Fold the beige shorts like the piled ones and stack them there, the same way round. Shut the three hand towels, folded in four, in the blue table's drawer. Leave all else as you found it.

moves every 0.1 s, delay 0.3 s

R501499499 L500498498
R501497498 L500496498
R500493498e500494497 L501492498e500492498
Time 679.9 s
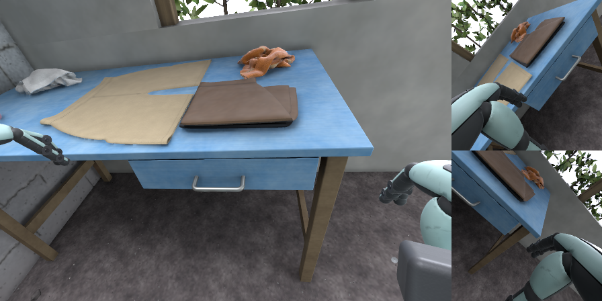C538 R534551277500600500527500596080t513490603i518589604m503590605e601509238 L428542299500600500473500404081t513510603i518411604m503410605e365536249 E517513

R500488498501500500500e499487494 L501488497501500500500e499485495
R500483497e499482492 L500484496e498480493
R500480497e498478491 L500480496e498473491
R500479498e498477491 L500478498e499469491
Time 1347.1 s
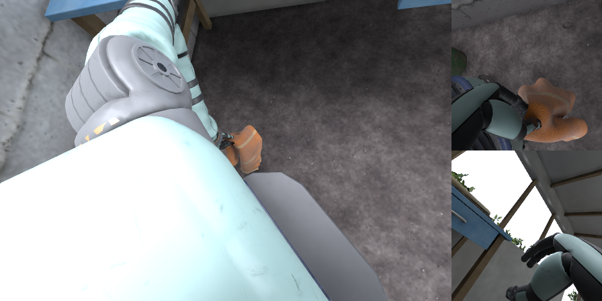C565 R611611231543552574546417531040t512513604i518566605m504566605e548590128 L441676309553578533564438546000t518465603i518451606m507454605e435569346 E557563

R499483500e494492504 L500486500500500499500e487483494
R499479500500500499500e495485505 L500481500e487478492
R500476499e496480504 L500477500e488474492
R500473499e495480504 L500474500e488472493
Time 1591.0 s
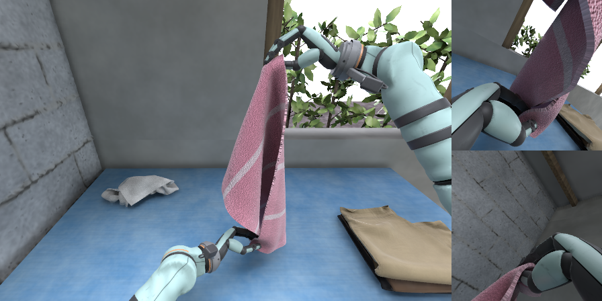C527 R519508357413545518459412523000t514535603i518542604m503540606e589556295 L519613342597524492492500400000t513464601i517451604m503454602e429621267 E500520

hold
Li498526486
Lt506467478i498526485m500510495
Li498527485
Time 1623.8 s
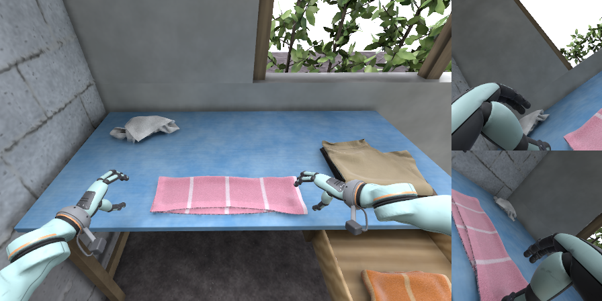C538 R552614344473592527446462576063t512502605i518577605m503577605e622553266 L431605344529571564498568426055t512495604i518427605m504427605e387610235 E500532

R479497493496485493500 L499486498497498502500
R478497494497486492500i500501500m500501500 L499488498496498502500
R477497494497486492500 L499489498497498502500
R476498493496485492500t501499500i500501500m500501500 L499490498497498502500
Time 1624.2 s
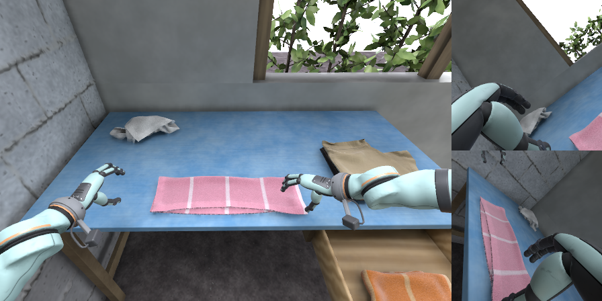C538 R543613342477596516427472563065t512500605i518578606m503578605e611533279 L431599343524575562499564423055t512495604i518427605m504427605e386608238 E500532

R475498493496485492500 L500490499497499502500e494491511
R475498494497486492500i500501500m500501500 L500492499497499502500
R480498495498489494500t500499500 L500494499497499502500
R487498496498493496500 L501496499498499501500
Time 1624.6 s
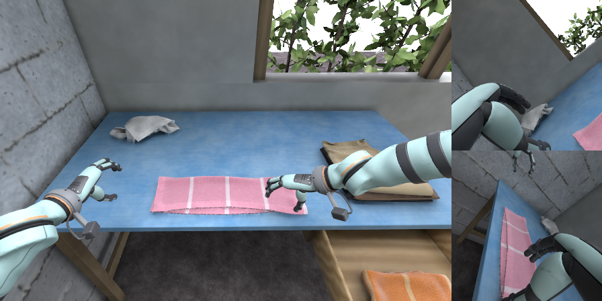C538 R533613339486599507412484546067t513499605i518579606m503579605e591519289 L431595343520579558499560420055t512495604i518427605m504427605e384605242 E500532

R494499497e489499504 L502497499
hold
hold
hold
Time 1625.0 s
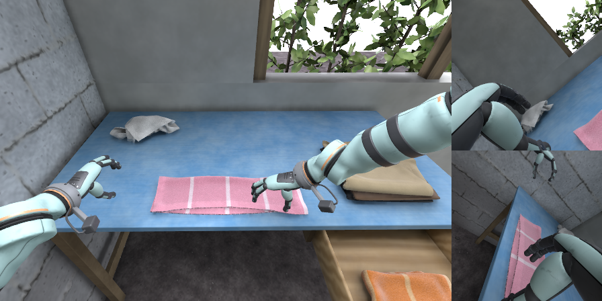C538 R527613338492600503407492535068t513498605i518580606m503580605e580515293 L431595343518581556499557418055t512495604i518427605m504427605e384604244 E500532

hold
hold
B504500500
B515501500
B530503501
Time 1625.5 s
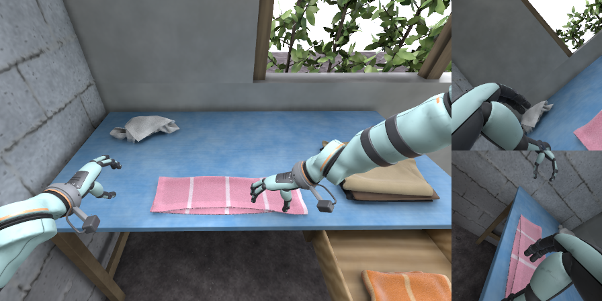C538 R527613338492600503407491536068t513498605i518580606m503580605e580515293 L431594343518581556499557418055t512495604i518427605m504427605e383604244 E500532

B541504502
B546503502
B545503501
B537503501
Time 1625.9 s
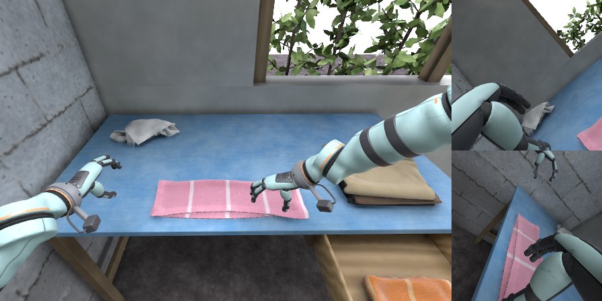C537 R527612340492600504407491536068t513498605i518580606m503580605e579516299 L430594344518580557499558419055t512495604i518427605m504427605e383604250 E500532

B523502501
B509501500
hold
hold
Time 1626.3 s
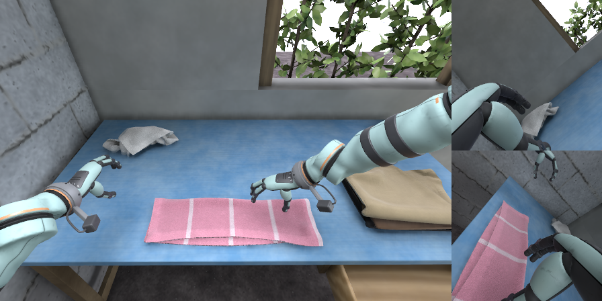C539 R527613337492600502407492536068t513498605i518580606m503580605e581514290 L431595342518581556499557418055t512495604i518427605m504427605e383604241 E500532

hold
hold
hold
hold
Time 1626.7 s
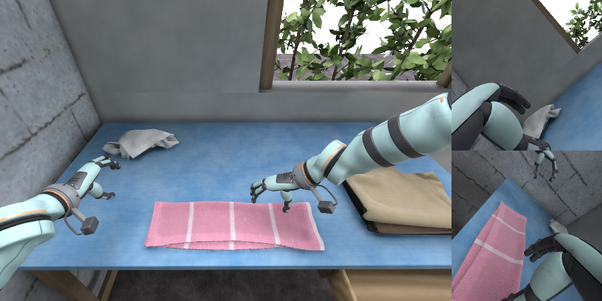C538 R527612338492600504407491536068t513498605i518580606m503580605e581515294 L431594343518580557499558418055t512495604i518427605m504427605e383604246 E500532

hold
hold
hold
hold
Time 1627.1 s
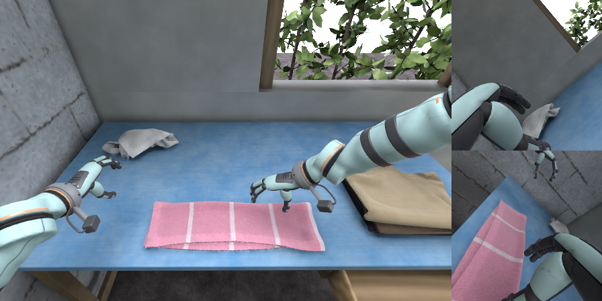C538 R527613338492600503407491536068t513498605i518580606m503580605e581515292 L431595343518581556499557418055t512495604i518427605m504427605e383604244 E500532

Re510508500
Re517513499
Re517512498
Re516513498
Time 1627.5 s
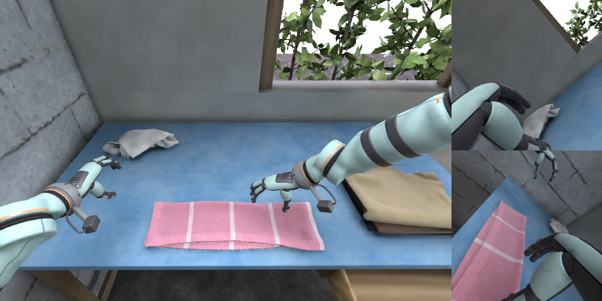C538 R527613338492600503407491535068t513498605i518580606m503580605e582516293 L431595343518581556499557418055t512495604i518427605m504427605e383604244 E500532

Re513513499
Re512513499
Re512514499
Re514515498
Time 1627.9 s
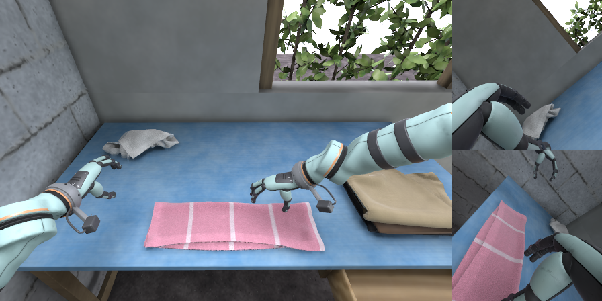C538 R527613338492600503407491536068t513498605i518580606m503580605e589521292 L431594343518581556499557418055t512495604i518427605m504427605e383604244 E500532

Re514516498
Re514518497 Le500501501
Re514522497
R500498499e515524496
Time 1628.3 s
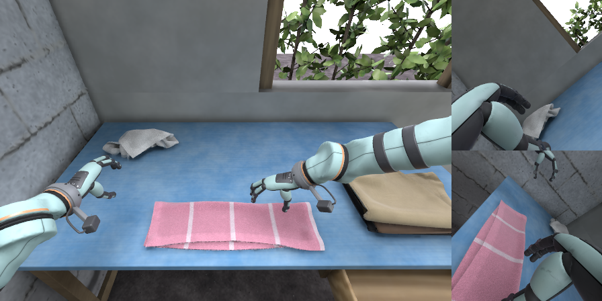C538 R527613338492600503407491536068t513498605i518580606m503580605e595527290 L431595343518581556499557418055t512495604i518427605m504427605e383604244 E500532

Re516529495
Re516534494
Re513535494
Re509527495
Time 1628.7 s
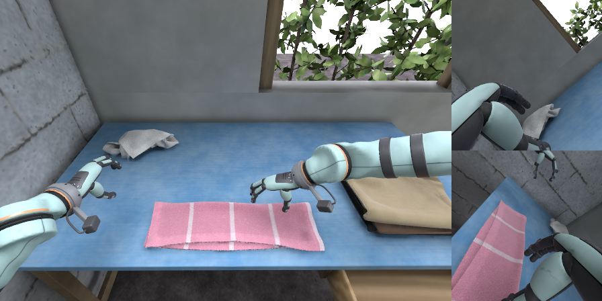C538 R527613338492600503407492536068t513498605i518580606m503580605e602537288 L431594343518581556499557418055t512495604i518427605m504427605e383604244 E500532

R501499499
hold
hold
R492502500500497499500
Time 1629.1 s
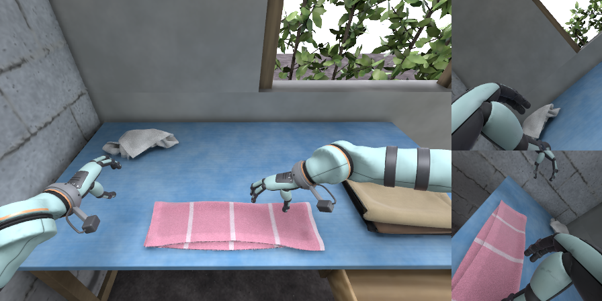C538 R527613338492600503407491536068t513498605i518580606m503580605e606547286 L431594343518581556499557418055t512495604i518427605m504427605e383604244 E500532

R483505501500494499500
R476509503500490498500
R471513504500488497500
R472515503499487497500
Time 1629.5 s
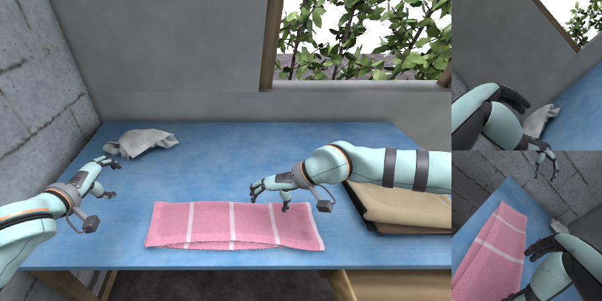C538 R524614338493600502406492533068t513498605i518580606m503580605e603549289 L431594343518581556499557418055t512495604i518427605m504427605e383604244 E500532

R475515502500487497500
R478516502500490497500
R481518501500493498500
R485519500501495499500
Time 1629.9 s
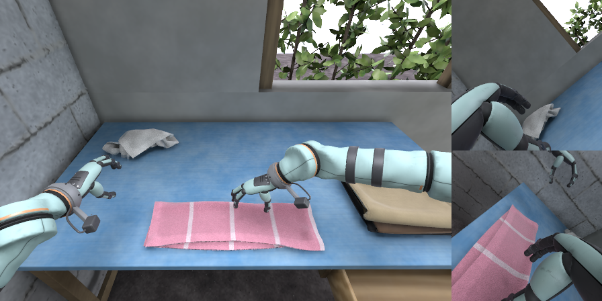C538 R513621340496600500401497515068t513498605i518580606m503580605e590555297 L431594343518581556499557418055t512495604i518427605m504427605e383604244 E500532

R489518501501496499500
R494516500
R498513499500499500500
R500511499
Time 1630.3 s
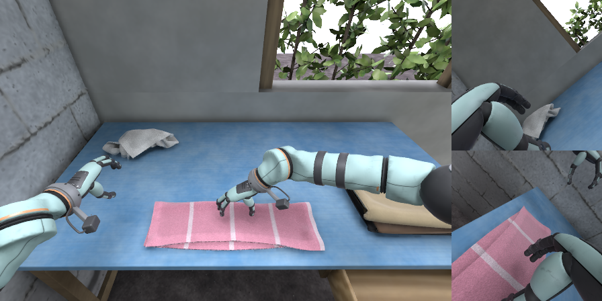C538 R505629341499600500400500504068t513498605i518580606m503580605e581561300 L431594343518581556499557418055t512495604i518427605m504427605e383604244 E500532

R501510499
R501508499501500500500
R501506499
R501504499
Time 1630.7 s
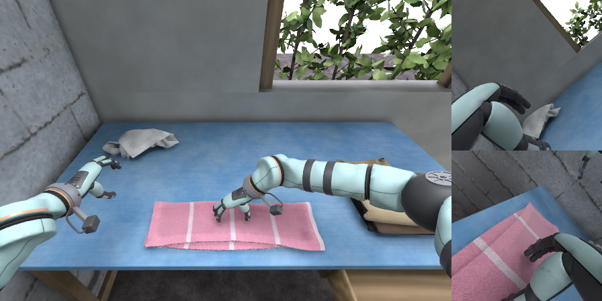C538 R504636342500600499400500502068t513498605i518580606m503580605e579566300 L431594343518581556499557418055t512495604i518427605m504427605e383604244 E500532

R501502499
R501502499
Rt500501500m501500500
hold
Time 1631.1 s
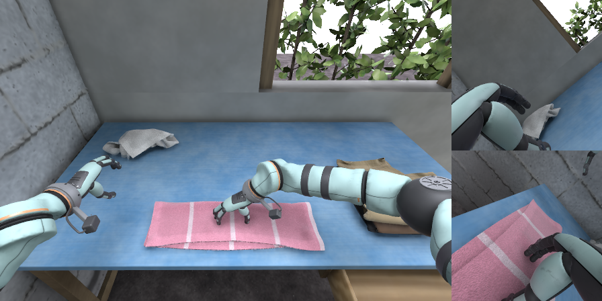C538 R504638342500600500400500502068t513498605i518580606m503580605e578567300 L431594343518581556499557418055t512495604i518427605m504427605e383604244 E500532

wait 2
Rt500518501i499489501m500494500
Rt501536497i499478500m500487500
Rt503548490i499469497m500483498
Rt504541487i500472495m500484498
Rt503528486i500474491m500479496
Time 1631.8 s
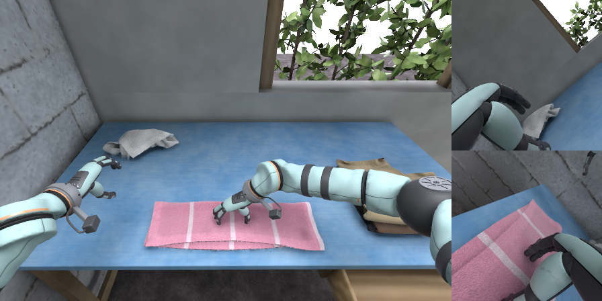C538 R504638342500600500400500502061t513503605i518577606m503578605e578567300 L431594343518581556499557418055t512495604i518427605m504427605e383604245 E500532

Rt501509495i500484494m500485498
Rt500504498i500488496m500491499
Rt499491503i500499500m500503501
Rt498476505i500512501m500513502
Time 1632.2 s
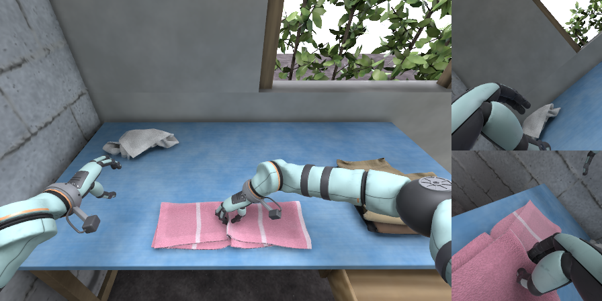C538 R504638342500600500400500502005t515539599i518555604m503557603e578567300 L431594343518581556499557418055t512495604i518427605m504427605e383604244 E500532

Rt498471505i500516501m500516502
Rt499471504i500518501m500516502
Rt500476501i500515500m500513501
Rt500483500i500511500m500510501
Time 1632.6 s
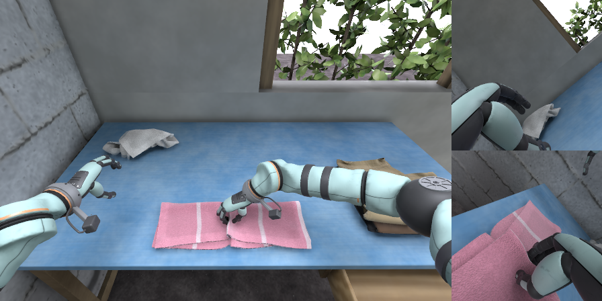C538 R504638342500600500400500502020t513527602i518558604m503560604e578567300 L431594343518581556499557418055t512495604i518427605m504427605e383604244 E500532

Rt500488498m500507500
Rt500498499i500501500m500503500
Rt501519499i500487500m500494500
Rt502536495i500476498m500487499
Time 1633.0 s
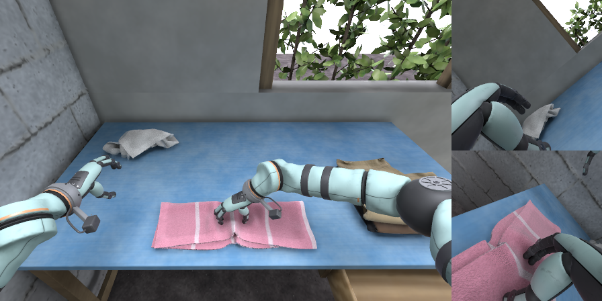C538 R504638342500600500400500502059t512503605i518575605m503573605e578567300 L431594343518581556499557418055t512495604i518427605m504427605e383604245 E500532

Rt504548487i499468494m500483497
Rt504539485i499472492m500483496
Rt503522491m500486498
Rt501509498i500488497m500491500
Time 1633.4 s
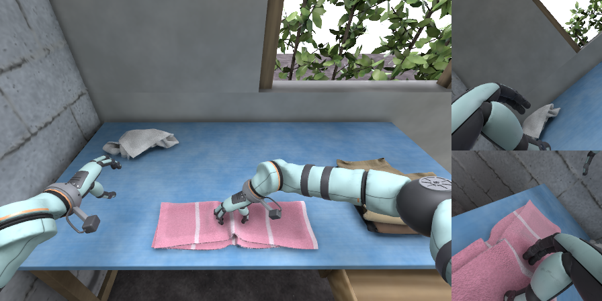C538 R504638342500600500400500502030t513521603i518562605m504566604e578567300 L431594343518581556499557418055t512495604i518427605m504427605e383604245 E500532

Rt500502500i501492499m500496501
Rt500497502i501495500m500498501
Rt500496503i501496500
Rt499495503i500497500
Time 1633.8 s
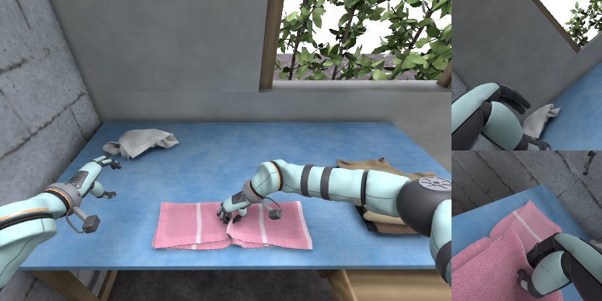C538 R504638342500600500400500502004t514536600i517553604m503555603e578567300 L431594343518581556499557418055t512495604i518427605m504427605e383604244 E500532

Rt499495502i500498500
Rt499495502m500499501
Rt499497501m500498500
Rt501509497i500490497m500495499
Rt503522489i499482492m500490496
Rt504528485i499478490m500488495
Rt504529483i500477489m501488495
Rt505530481i501476488m501489495
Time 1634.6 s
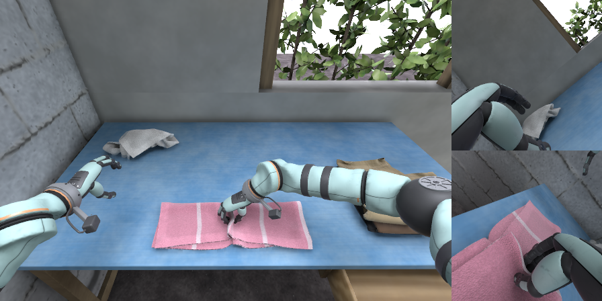C538 R504638342500600500400500502006t514533602i517551605m503552604e578567300 L431594343518581556499557418055t512495604i518427605m504427605e384604245 E500532

Rt505531480i499475487m501488495
Rt505532480i500474487
Rm501487494
Rt505532479i499474486m501487494
Rt505533479i499473486m500486494
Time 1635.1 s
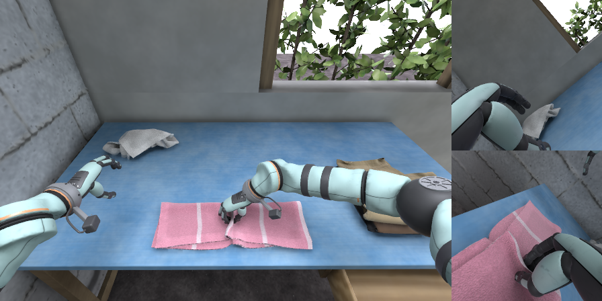C538 R504638342500600500400500502002t514534602i517550605m503549604e578567300 L431594343518581556499557418055t512495604i518427605m504427605e383604245 E500532

hold
Ri499473485
Rt505534478i499472485m503487494
Rt505535478
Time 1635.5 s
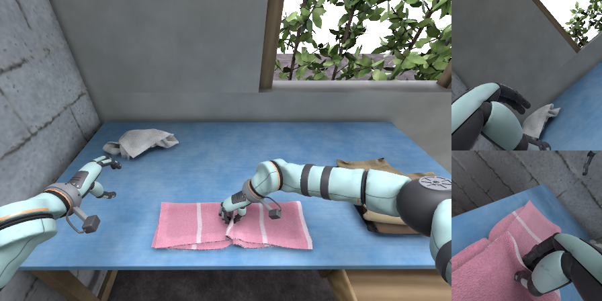C538 R504638342500600500400500502002t514534602i517549605m501548604e578567300 L431594343518581556499557418055t512495604i518427605m504427605e383604245 E500532

R501501499
R501499499i499472484m502486493
R501496498t505535477
R501492498i498471484
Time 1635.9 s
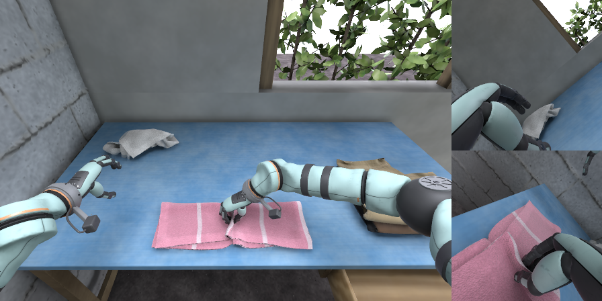C538 R504638342500600500400500502001t514534603i517549605m503547605e578567300 L431594343518581556499557418055t512495604i518427605m504427605e383604245 E500532

R501488499t505536477
R501485499
R501485499t505536476
R501486498t505537476i498471483m504486493
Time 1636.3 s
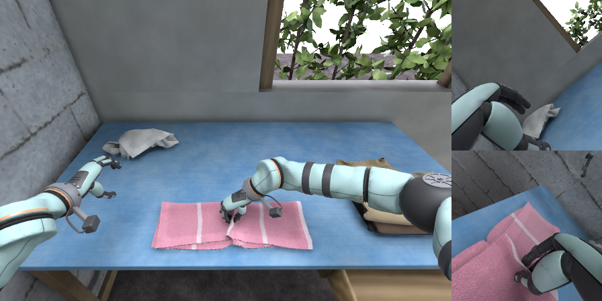C538 R504635342500600500400500502001t514534603i518548606m500546605e579564300 L431594343518581556499557418055t512495604i518427605m504427605e383604244 E500532

R500486499i498470483
R500486499m504486492
R501487499m503485492
R501490499t505537475
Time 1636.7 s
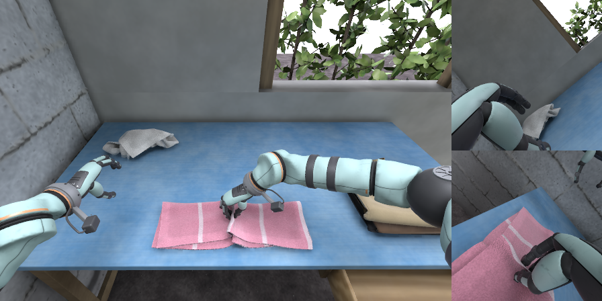C538 R504629342500600500400500502001t514534603i518549606m501546605e580561300 L431594343518581556499557418055t512495604i518427605m504427605e383604244 E500532

R501493499
Rm500485491
hold
hold
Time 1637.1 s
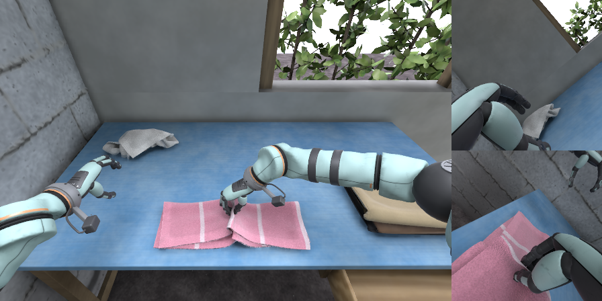C538 R504625342500600500400500502001t515534603i518549606m505546606e581558300 L431594343518581556499557418055t512495604i518427605m504427605e383604244 E500532

R500498499
hold
R501500499
R501503499
R501505499
R501506498
R500506498t503533480i498473486m500487493
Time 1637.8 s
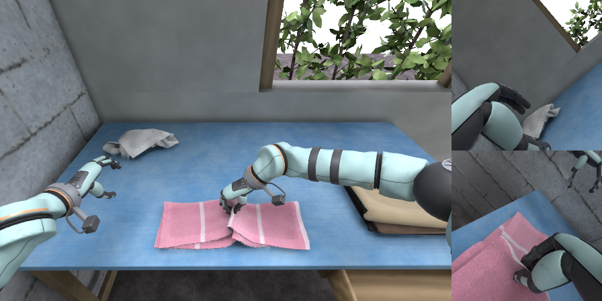C538 R504626342500600500400500502001t515534603i518549606m505546606e581559300 L431594343518581556499557418055t512495604i518427605m504427605e383604244 E500532

R500505499t500518492i499484493m499493496
R500503499t498497500i500500498m500504499
R501501498t498493501i500504499m501506500
R501501498t498492501m501505499
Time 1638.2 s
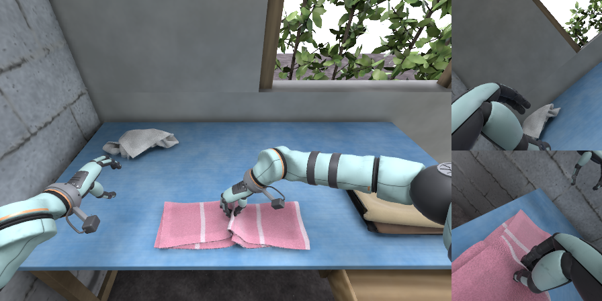C538 R504629342500600500400500502001t514534604i518549606m503546606e580561300 L431594343518581556499557418055t512495604i518427605m504427605e383604244 E500532

Rt498493501i499503500m501504500
R501500499t499493500i500505500m500505500
R501501499t500497500i500504500m500503500
R500501498t501495500i500505500m500505500
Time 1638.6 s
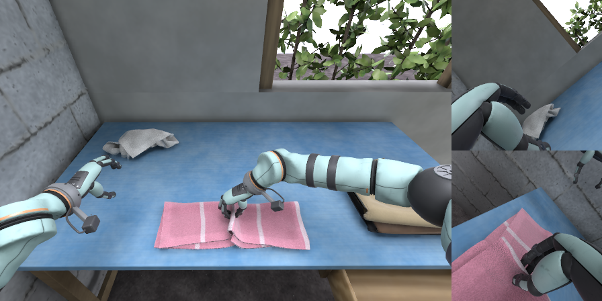C538 R504630341500600500400500502012t513527604i518552605m503552605e580561300 L431594343518581556499557418055t512495604i518427605m504427605e383604244 E500532

R500501499t501498500m500503500
R501501499t500494500i500505500m500506500
R501500499t500490500i500509500m500510500
Rt500485500i500514500m500514500
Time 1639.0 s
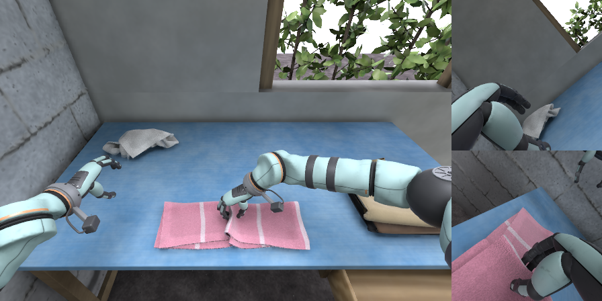C538 R504631341500600500400500502022t513522605i518557605m504557605e580562300 L431594343518581556499557418055t512495604i518427605m504427605e383604244 E500532

Rt500482500i500517500m500517500
Rt500484500i500515500m500515500
Ri500510500
R501499499
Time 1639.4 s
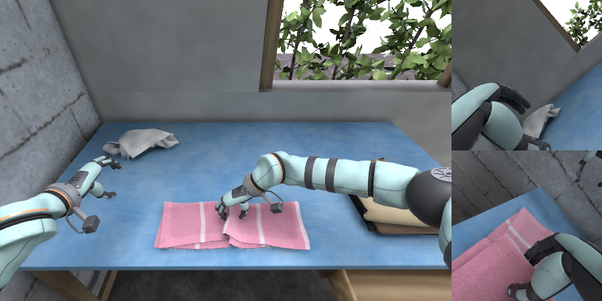C538 R504632341500600500400500502044t513511605i518568605m503568605e580562300 L431594343518581556499557418055t512495604i518427605m504427605e383604244 E500532

hold
hold
R502499498
hold
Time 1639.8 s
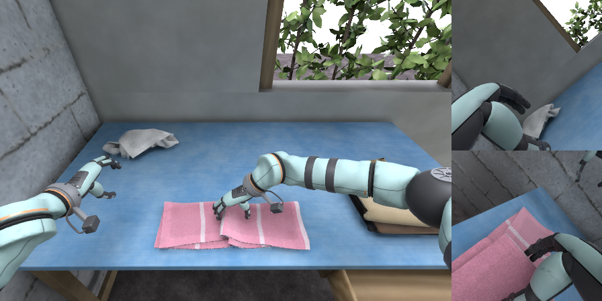C538 R504632342500600500400500502070t513498605i518581605m503581605e580562300 L431594343518581556499557418055t512495604i518427605m504427605e383604244 E500532

R501499499
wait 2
R500500499
R500501498m500501500
R501503498
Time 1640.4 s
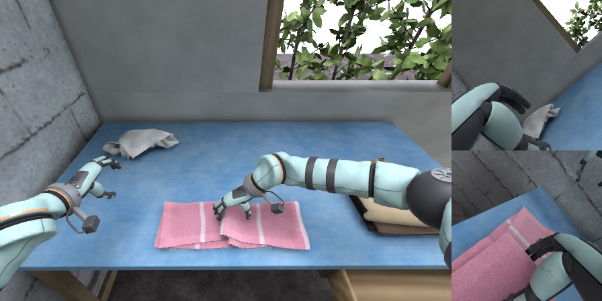C538 R504632341500600500400500502070t513498605i518581605m503581605e580563300 L431594343518581556499557418055t512495604i518427605m504427605e383604244 E500532

R501505498t500499500i500501500
R500505498
R500505498i500501500m500501500
R500505499
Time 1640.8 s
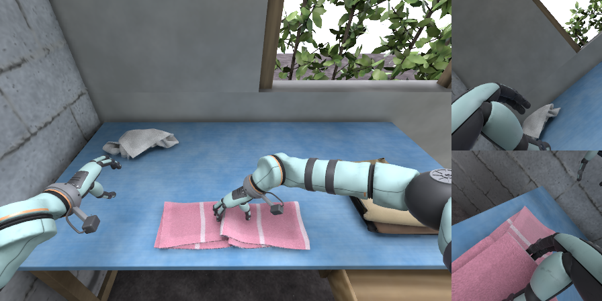C538 R504634341500600500400500502071t513498605i518581605m503581605e580564300 L431594343518581556499557418055t512495604i518427605m504427605e383604244 E500532

R500505499t500499500m500501500
R500505498
R500505498
R500504498
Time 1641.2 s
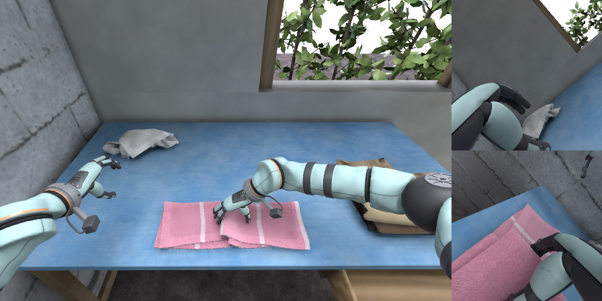C538 R504637341500600500400500502073t512497605i518582605m503582605e579566300 L431594343518581556499557418055t512495604i518427605m504427605e383604244 E500532

R501503498i500501500m500501500
R501503498
Rt501501500
Rt502501500m501502501
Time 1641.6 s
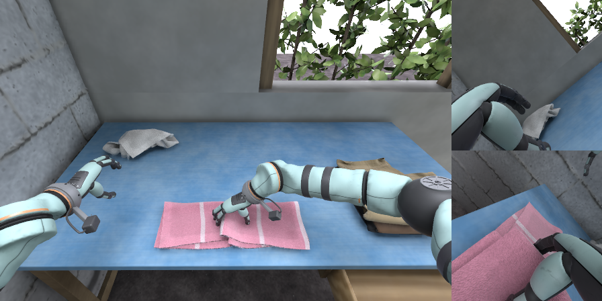C538 R503638341500600500400500502073t512495605i518582605m503582605e579567300 L431594343518581556499557418055t512495604i518427605m504427605e383604244 E500532

hold
Rt501503500i500499500m501499500
Rt501510502i500495501m500497500
Rt502528501i499483502m500490500
Rt503544495i499472499m500484499
Rt503544492i499472498m500484499
Rt503536488i500475495m500486498
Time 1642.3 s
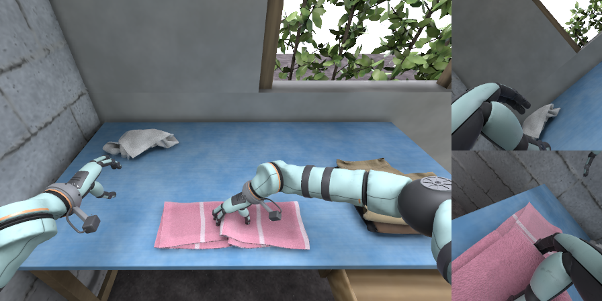C538 R503638341499600500400499502071t512497605i518581606m503581605e579567300 L431594343518581556499557418055t512495604i518427605m504427605e383604245 E500532

Rt504526485i500474490m500481496
Rt501509495i500485495m500490499
Rt499485504i501503500m500504501
Rt498469505i501515501m500516502
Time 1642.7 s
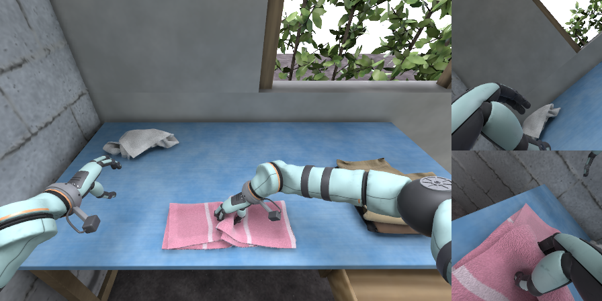C538 R503638341499600500400499502011t514537600i517559605m503564604e579567300 L431595343518581556499557418055t512495604i518427605m504427605e384604245 E500532

Rt499466505i501517501m500517502
Rt499468501i501518500m500516501
R501503499t500475499i501514500m501512501
Rt500482497i501510499m501509500
